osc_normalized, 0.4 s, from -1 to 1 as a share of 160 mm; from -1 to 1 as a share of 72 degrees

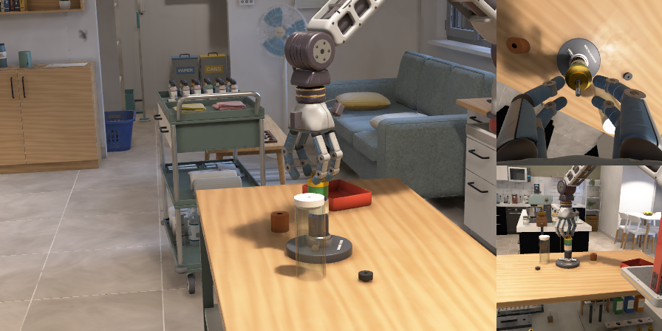R 807 320 176, 0 0 -100, -58 82 0, 41, tips 19 -28 146, 18 29 147, -18 28 146, -18 -29 146. Camera 1114 1885 572, -11 -97 -23, -99 12 -3

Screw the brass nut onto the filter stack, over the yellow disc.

[-0.001, 0.003, 0.000, 0.000, 0.000, 0.033, 0.41, 0.000, 0.018, 0.000, 0.000, -0.020, 0.000, 0.000, -0.016, -0.001, 0.000, 0.019, 0.000]
